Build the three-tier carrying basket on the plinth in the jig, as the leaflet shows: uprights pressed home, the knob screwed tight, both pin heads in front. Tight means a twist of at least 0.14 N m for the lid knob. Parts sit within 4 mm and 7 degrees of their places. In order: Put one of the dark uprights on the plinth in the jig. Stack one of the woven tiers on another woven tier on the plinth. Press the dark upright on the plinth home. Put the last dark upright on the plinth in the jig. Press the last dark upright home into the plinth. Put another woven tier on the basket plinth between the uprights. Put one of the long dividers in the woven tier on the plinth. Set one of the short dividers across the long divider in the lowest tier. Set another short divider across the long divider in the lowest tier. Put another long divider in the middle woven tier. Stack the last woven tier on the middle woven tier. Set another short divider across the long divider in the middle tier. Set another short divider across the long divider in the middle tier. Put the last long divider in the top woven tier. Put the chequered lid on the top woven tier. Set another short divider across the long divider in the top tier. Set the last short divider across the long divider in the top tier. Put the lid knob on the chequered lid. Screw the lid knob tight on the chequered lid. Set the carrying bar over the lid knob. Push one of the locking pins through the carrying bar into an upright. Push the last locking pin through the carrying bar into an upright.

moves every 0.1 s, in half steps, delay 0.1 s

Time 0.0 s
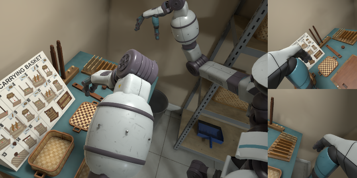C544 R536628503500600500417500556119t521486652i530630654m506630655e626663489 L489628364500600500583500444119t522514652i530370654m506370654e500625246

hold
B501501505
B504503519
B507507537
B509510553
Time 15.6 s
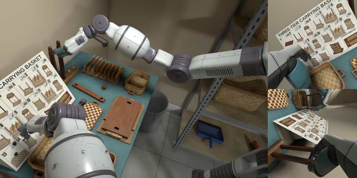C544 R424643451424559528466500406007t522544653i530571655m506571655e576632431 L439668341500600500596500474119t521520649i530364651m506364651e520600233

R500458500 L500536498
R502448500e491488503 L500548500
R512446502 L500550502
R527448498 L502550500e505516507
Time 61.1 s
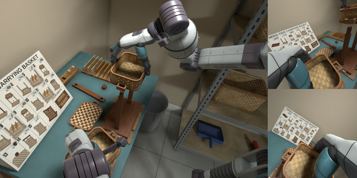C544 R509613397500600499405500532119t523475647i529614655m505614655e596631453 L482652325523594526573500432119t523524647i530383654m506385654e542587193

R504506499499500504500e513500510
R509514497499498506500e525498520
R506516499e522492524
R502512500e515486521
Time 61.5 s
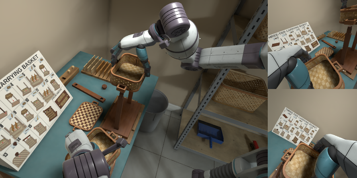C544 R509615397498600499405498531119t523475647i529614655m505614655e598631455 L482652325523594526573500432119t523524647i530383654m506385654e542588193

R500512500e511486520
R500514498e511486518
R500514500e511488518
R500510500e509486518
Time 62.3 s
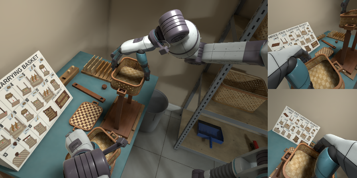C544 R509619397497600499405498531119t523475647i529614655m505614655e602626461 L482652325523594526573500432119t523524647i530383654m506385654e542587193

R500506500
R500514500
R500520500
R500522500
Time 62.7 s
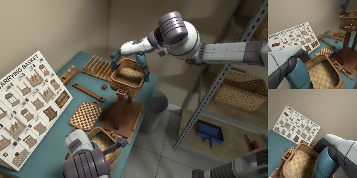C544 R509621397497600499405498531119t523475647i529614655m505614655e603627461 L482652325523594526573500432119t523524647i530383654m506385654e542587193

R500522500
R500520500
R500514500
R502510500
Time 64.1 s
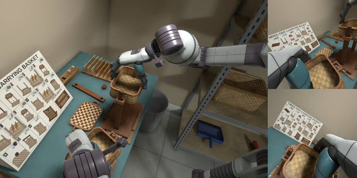C544 R509632397497600499405498531119t523475647i529614655m505614655e609632461 L482652325523594526573500432119t523524647i530383654m506385654e542587193

R500586500e546524501
R500594500e547524499
R500594500e545526495
R502596500e544528493
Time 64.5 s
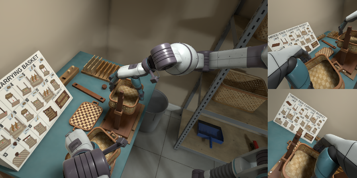C544 R509652397498600499405498531119t523475647i529614655m505614655e617637460 L482652325523594526574501432119t523524647i530383654m506385654e543587193

R500590498e540526492
R500582500e534522493
R500570500
R502556500
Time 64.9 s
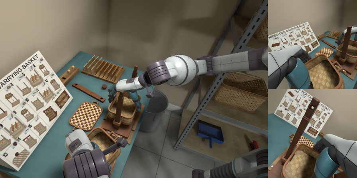C544 R509671397498600499405498531119t523475647i529614655m505614655e625642458 L482652325523594526573500432119t523524647i530383654m506385654e542587193

R500542500
R500528500
R500518498
R500508500
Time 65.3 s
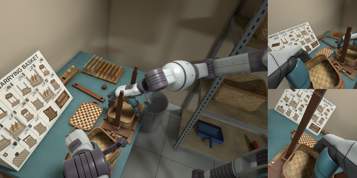C544 R509679396497600499405498531119t523475647i529614655m505614655e628645457 L482652325523594526573500432119t523524647i530383654m506385654e542587193

R500502500
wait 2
Rt499503501i500501500m500501500
Rt501500500i500499500m500499500
R500500500t500499500i500501500m500500499
Rt500499499m500499500
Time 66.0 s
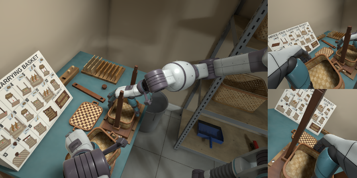C544 R509680396498600499405498531119t523475647i529616655m505615655e629645457 L482652325523594526573500432119t523524647i530383654m506385654e542587193

Rt500500499m500501500
Rt500500499i500501500
Rt500495496i500505500m500505500
Rt497495495i500513499m500514500
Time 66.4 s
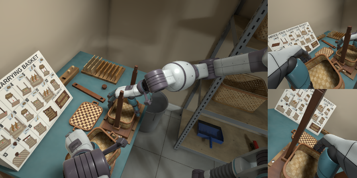C544 R509680396497600499405498531119t523472645i529617655m505616655e629645457 L482652325523594526573500432119t523524647i530383654m506385654e542587193

Rt498493494i500519494m500519497
Rt499494494i500519491m500519493
Rt500493493i500516491m501517490
Rt500497496i500510494
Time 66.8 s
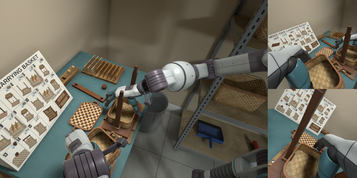C544 R509680396497600499405498531119t521464638i530636650m505636652e629645457 L482652325523594526573500432119t523524647i530383654m506385654e542587193

R500494500t500500499
R500484500t501502502
R500470500t500502503i500500499
R500458500t500502504
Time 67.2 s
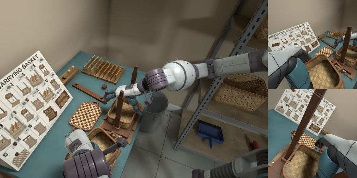C544 R509679396497600499405498531119t521461635i530646644m506647644e628645457 L482652325523594526573500432119t523524647i530383654m506385654e542587193

R500456500
R500468500t500502502i500501500
R500482500t500502501e492490509
Rt500503502e497492508
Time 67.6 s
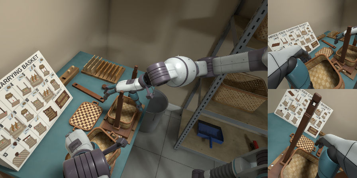C544 R509670396497600499405498531119t521465639i530646643m506647644e626643458 L482652325523594526573500432119t523524647i530383654m506385654e542587193

R500498500t500503502
Rt500503502
Rt500503501
Ri499499501m500498500
Rt500504503i497495503m499479503
Rt501509507i495490507m500436491
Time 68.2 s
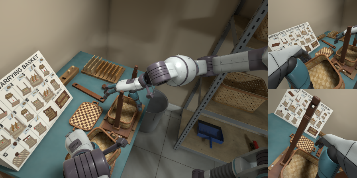C544 R509670396497600499405498531119t521470642i530646643m506647644e625642458 L482652325523594526573500432119t523524647i530383654m506385654e543587193

Rt498514508i494485508m502420465
Rt503513507i495488506m503438449
Rt501508504m503473465
Rt501504502m501493486
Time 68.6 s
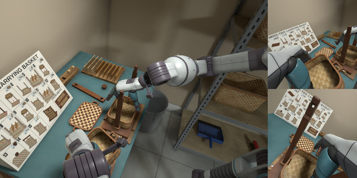C544 R509670396497600499405498531101t520481649i523634651m506570623e625642458 L482652325523594526573500432119t523524647i530383654m506385654e543587193

Rm500498493
hold
R496498501t499503501i500496501
R487494504t499506501i499493502
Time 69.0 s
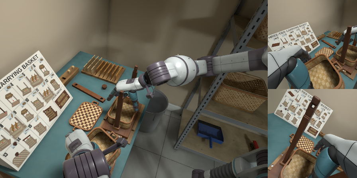C544 R509670396497600499405498531085t522487652i522630653m508555594e625642458 L482652325523594526573500432119t523524647i530383654m506385654e543587193

R472488510498500500500t500509501i500491502
R455482515t500511501i500490501
R435476526498500502500t500510500i500490500
R422470534498502502500i500490499
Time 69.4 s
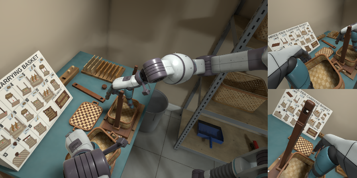C544 R505668398498600498405498531074t521493653i521621655m508555593e621641458 L483652325523594526574500432119t523524647i530383654m506385654e543587193

R417470547495504503500i500490500
R419476560493506503500t500502498i500490500e461476504
R429486574491506505500t500505500i500490500
R441492590489508506500t500509500i500490500
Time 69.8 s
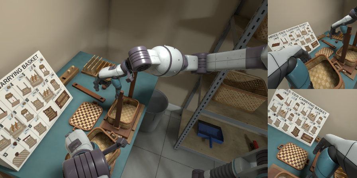C544 R487662407497600495406499533057t521503653i522606655m508555593e611638457 L482652325523594526574500432119t523524647i530383654m506385654e542587193

R454500598489510506500t500510500i500489500
R461504601489510506500t500511500i501489500
R465508602489508506500t500511500i501489500
R467512602491506505500t500511500i501489500
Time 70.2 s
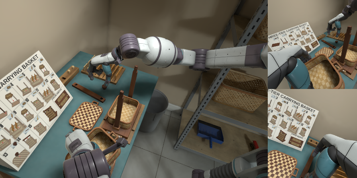C544 R476661424494599488408499539042t521512653i522594655m508554593e610634459 L482652325523594526574500432119t523524647i530383654m506385654e542587193

R469514604493506505500t500510500i501489500e501482518
R471516605493506505500t500510500i501489500
R471516605493506505500t500510500i500495500
R471518603493506503500t500511500i500496500
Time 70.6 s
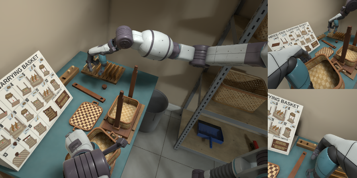C544 R468664448490598480410499543019t521527653i523578655m508554593e610631463 L482652325523594526574500432119t523524647i530383654m506385654e542588193

R472518601495506503500t500511500
R470518600495506505500t500501499i500496499m500500499
R472522601493506505500t500503498i501494498m500500497
R472522601493508503500t500502500i500501500m500499500
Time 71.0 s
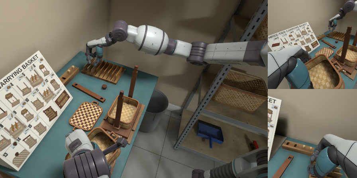C544 R461667469487596476411500546006t521538653i524574655m508555593e606627463 L482652325523594526574500432119t523524647i530383654m506385654e542587193

R474522597495508503500t500502501m500500501
R476522585495506503500t500502501
R481526568497504504500t500501500i500499500
R486528548t501504499i501495499m500500498
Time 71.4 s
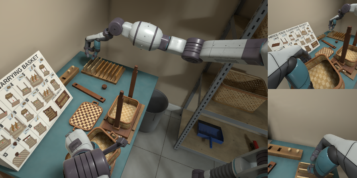C544 R455672489484594471414501550005t521539653i524575655m508554593e597622461 L482652325523594526574500432119t523524647i530383654m506385654e542587193

R492530527500502500500t500501500i500501500m500500499
R496524512500502500500t500504499i500498499m500500499
R500516502t499500501i499503501m500500501
hold
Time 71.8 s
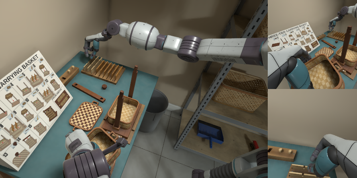C544 R453677496483594470414501551002t522542653i524573654m508554592e591620458 L482652325523594526573500432119t523524647i530383654m506385654e542587193

hold
hold
hold
hold
hold
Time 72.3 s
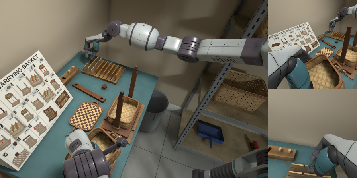C544 R453678496483594470414501552003t521542654i524575655m508554593e591620458 L482652325523594526573500432119t523524647i530383654m506385654e542587193

hold
Re494514485
Re490522474
Re488524472
Re488518474
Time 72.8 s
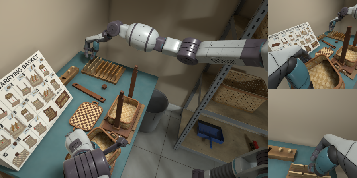C544 R453678496483594470414501552003t521542654i524575655m508554593e590623455 L482652325523594526574500432119t523524647i530383654m506385654e542588193

hold
hold
hold
hold
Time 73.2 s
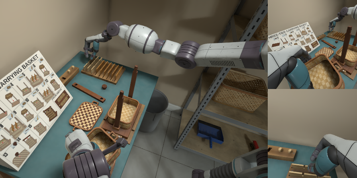C544 R453678496483594470414501552003t521542654i524575655m508554593e588625452 L482652325523594526573500432119t523524647i530383654m506385654e542587193

hold
R500510500
R500520502
R500532502
R500534502
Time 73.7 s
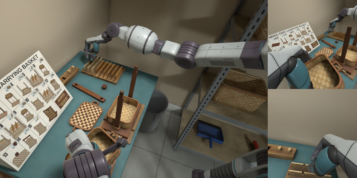C544 R453680497483594470414501552003t521542654i524575655m508554593e588625452 L482652325523594526573500432119t523524647i530383654m506385654e542587193

R500530500
R500520500
hold
hold
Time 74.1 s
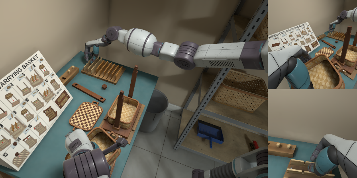C544 R453686497483594470414501552002t521543654i524575655m508554593e586625450 L482652325523594526573500432119t523524647i530383654m506385654e542587193

Rt500498500
R500502500
Rt500502500i500498500
Rt500505500i501494500
hold
Rt500505500i501494500
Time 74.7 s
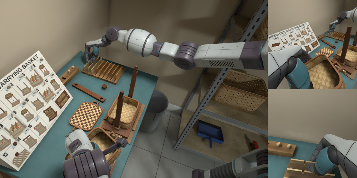C544 R453687497483594470414501552000t522545653i524573655m508554593e586625450 L482652325523594526573500432119t523524647i530383654m506385654e542587193

R500496500t500505500i501494500
R500488500t500502499i500497499
R500476500t500505498i501494498m500500498
R500460500t501509496i502491496m500499496
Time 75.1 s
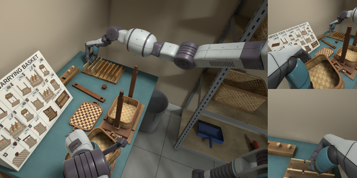C544 R453686497483594470414501552000t522547654i525568656m508554593e587625450 L482652325523594526573500432119t523524647i530383654m506385654e542587193

R503446496
R513438480t501510497i501490497m500500496
R525436459m500500496
R533446436500500502500m500500496
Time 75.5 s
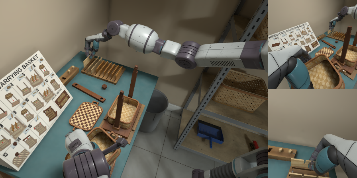C544 R453675495483594471414500552000t522548653i525568655m508554588e590626453 L482652325523594526573500432119t523524647i530383654m506385654e542587193

R534452414m500500496
R532464402
R523468394500498500500m500500496e535542481
R518472391
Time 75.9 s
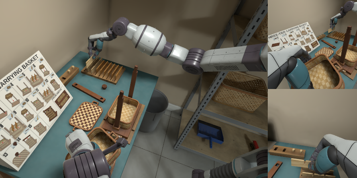C544 R461665479481594471415499552000t521548653i525567655m509554583e603636454 L483652325523594526573500432119t523524647i530383654m506385654e542588193

R514474391498498500500m500501497
R514472391
R514474391498500502500
R517474393
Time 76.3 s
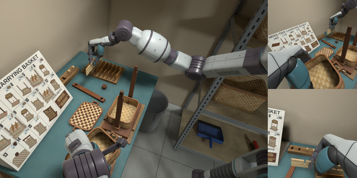C544 R464660459481594472414498552000t521548653i525567655m509555580e607643449 L482652325523594526573500432119t523524647i530383654m506385654e542587193

R523474394
R529472395500498500500
R537472399
R550472405
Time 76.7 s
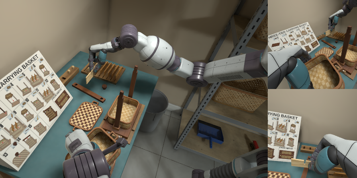C544 R470653434480594471415497552000t521548653i525567655m509555579e609649443 L482652325523594526573500432119t523524647i530383654m506385654e542587193

R561472413
R570474418
R577476425e535520494
R586484433e545520497
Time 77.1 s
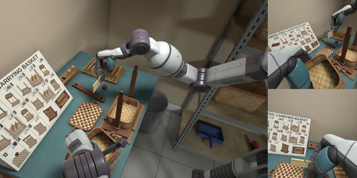C544 R482647415479594472415497552000t521548653i525567655m509555579e615654439 L482652325523594526573500432119t523524647i530383654m506385654e542587193

R591492440e551522496
R592510446e562524494
R586528455
R568550468
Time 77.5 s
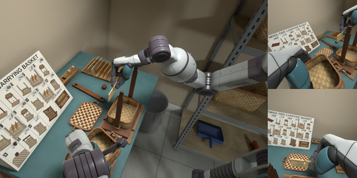C544 R501645402479594471415497552000t521548653i525567655m509555579e626659438 L482652325523594526573500432119t523524647i530383654m506385654e542588193

R548566479
R526566488
R511558496
R502542500
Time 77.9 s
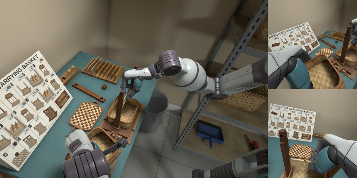C544 R512657397480594471414497552000t521548653i525567655m509555579e641664435 L483652325523594526574500432119t523524647i530383654m506385654e542588193

R500526500
R500510500
hold
hold
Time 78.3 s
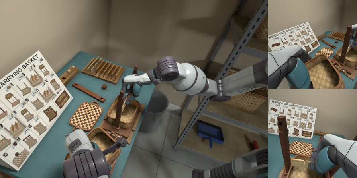C544 R513664397480594471414498551000t521548653i525567655m509555579e644665434 L482652325523594526574500432119t523524647i530383654m506385654e542587193

R502506502501500504500
R502514502501500506500
R502516500
R502514500
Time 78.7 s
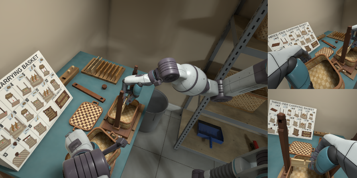C544 R513665397478593471414496551000t521548653i525567655m509555579e647665434 L482652325523594526573500432119t523524647i530383654m506385654e542587193

R500514500
R500514500
R500512500
R500512500
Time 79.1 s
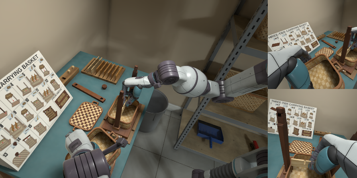C544 R513668397478593471414495551000t521548653i525567655m509555579e648666433 L482652325523594526573500432119t523524647i530383654m506385654e542587193

R500512500
R500512500
R500510500e506498503
R500508500e505498505
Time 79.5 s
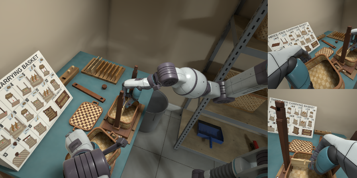C544 R513670397478593471414495551000t521548653i525567655m509555579e650666433 L482652325523594526573500432119t523524647i530383654m506385654e542587193

R500506500
hold
hold
Rt502510497m500501499
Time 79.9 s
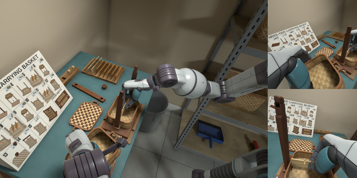C544 R513672397478593471414495551000t521548653i525567655m509555579e650666433 L482652325523594526573500432119t523524647i530383654m506385654e542587193

hold
R502506500502500502500
R500512500
R500520498
R500524500
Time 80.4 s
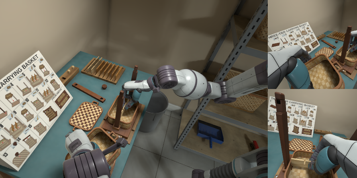C544 R513674397477593472414494551000t522548653i525567655m508556579e651666433 L482652325523594526573500432119t523524647i530383654m506385654e542587193

R500526500
R500522500
R500516500
R500510500
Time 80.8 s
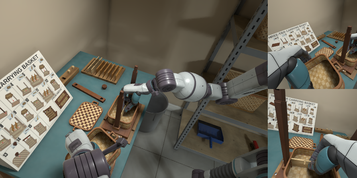C544 R513679397477593472414494551000t522548653i525567655m508556579e653667432 L482652325523594526573500432119t523524647i530383654m506385654e542587193

hold
hold
Rt502508498i501493498
R500502500t500503499i500498499
Rt500499500i500501500
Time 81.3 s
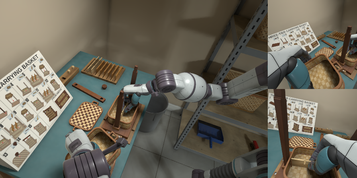C544 R513679397477593472414494551000t522548653i525567655m508556579e654667431 L482652325523594526573500432119t523524647i530383654m506385654e542587193

hold
Rt500499500
Rt500499500i500501500
Rt500497500i499503500
Rt500494500i499507499m500498503
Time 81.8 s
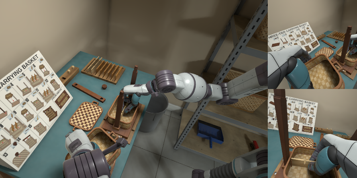C544 R513680397477593472414494551000t521546653i525569656m508556579e654667431 L482652325523594526573500432119t523524647i530383654m506385654e542587193

Rt500495500m500500505
Rt500498500i500503500m500499510
R500498500
R500492500m500501505
